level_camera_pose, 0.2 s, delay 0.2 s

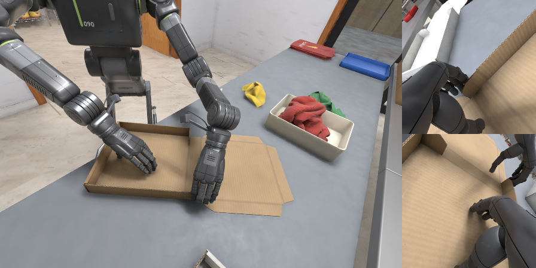R -162 512 381, 2 100 -1, 97 -2 -23, 96, tips 15 -14 122, 21 106 124, 2 113 124, -13 107 122, -28 104 102. L 49 496 286, -2 100 -6, 26 7 96, 57, tips 15 -11 124, 21 -83 125, 4 -83 125, -13 -83 122, -28 -85 109. Base. Camera 526, 7 69 72, 99 -11 0
R460628345502600499597498477096t500500500i500500500m500500500r500500500l500500500 L512624322498600494526507596057t500500500i500500500m500500500r500500500l500500500 B500500500

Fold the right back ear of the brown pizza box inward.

R459633346500600500597500477093t499505501m499494502l500501500 L507625331499600495526505596057l500501500
